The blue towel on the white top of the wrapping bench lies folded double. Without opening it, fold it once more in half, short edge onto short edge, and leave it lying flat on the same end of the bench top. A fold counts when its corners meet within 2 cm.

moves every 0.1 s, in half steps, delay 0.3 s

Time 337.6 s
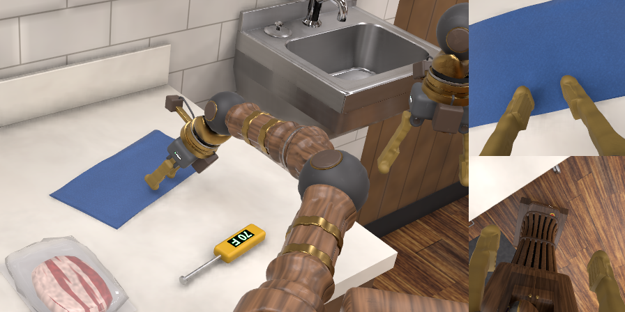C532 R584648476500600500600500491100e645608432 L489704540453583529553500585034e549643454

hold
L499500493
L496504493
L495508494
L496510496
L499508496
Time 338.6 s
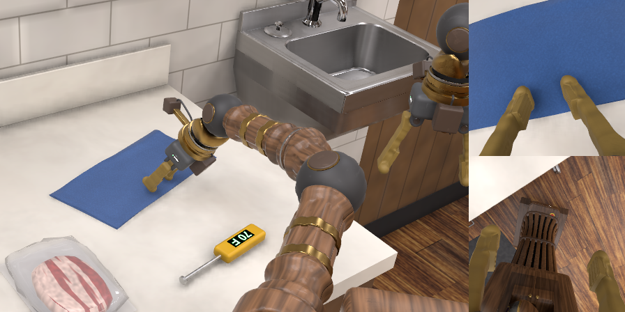C532 R584648476500600500600500491100e645608432 L488705540453583529553500585034e548644454

L499510493e474540513
R502500496 L500498494e471524510
Le471522510
hold
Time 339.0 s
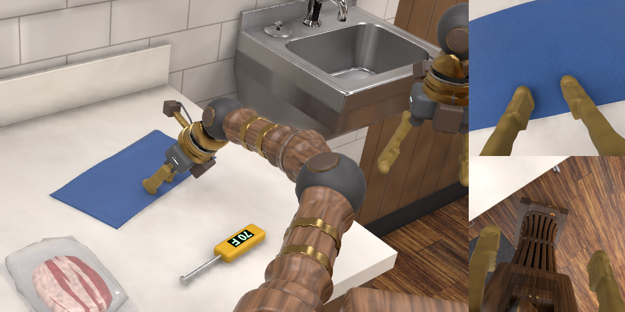C532 R584648476500600500600500491100e645608432 L488706540452583529553500585034e549644454

hold
R499500496
hold
L499498493500500500496
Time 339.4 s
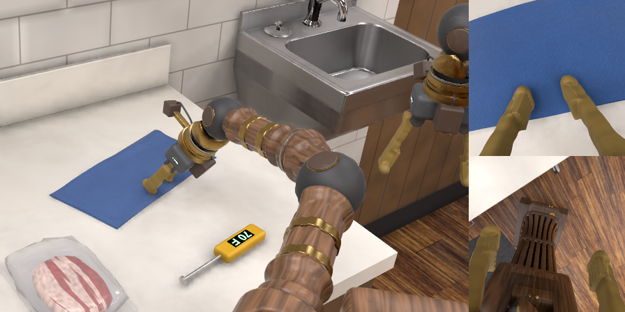C532 R584648476500600500600500491100e646608432 L488706540453583529553500585034e548644454

L499500493
L500500492500500500494
L502500493
L500498494501500499496
L500500494
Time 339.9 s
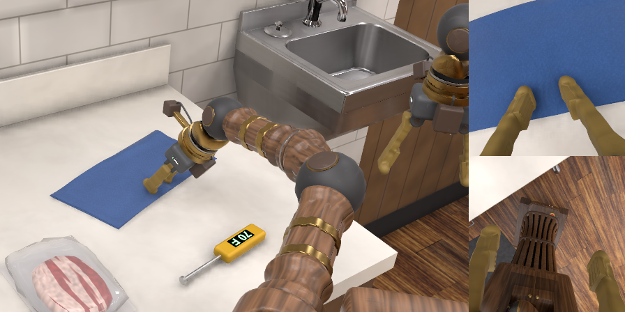C532 R584648476500600500600500491100e646608432 L488706540452583529553500585030e548644454

L500500494501500499496
L500502494
L500502494500500500496
L500504494
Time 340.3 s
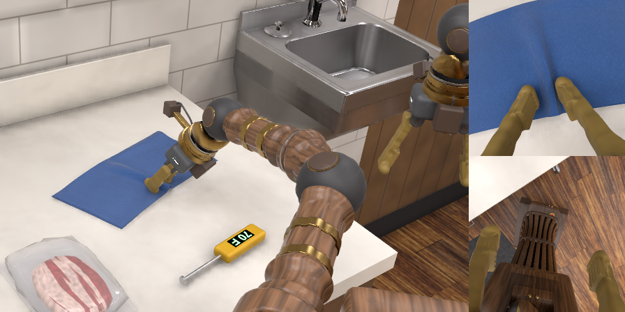C532 R584648476500600500600500491100e646608432 L488706540452583529553500585022e549644454

L499504493500500500493
L499504493500500500493
L499504493500500500495
L499506493
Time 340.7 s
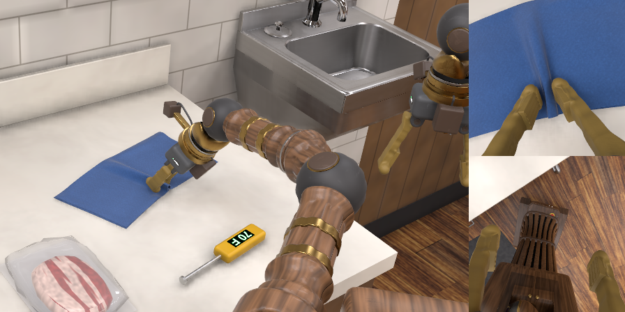C532 R584648476500600500600500491100e646608432 L488707540452583529553500585014e549644454

hold
hold
L500504494
hold
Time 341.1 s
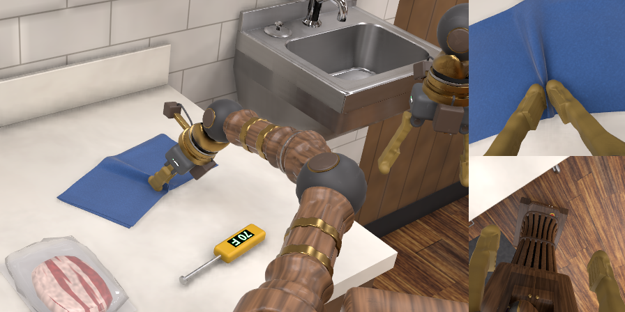C532 R584648476500600500600500491100e646608432 L488707540452583529552500585002e549644454

hold
L499496493500500497511
L499490493500500497527
L499482493
L499478496500500500527
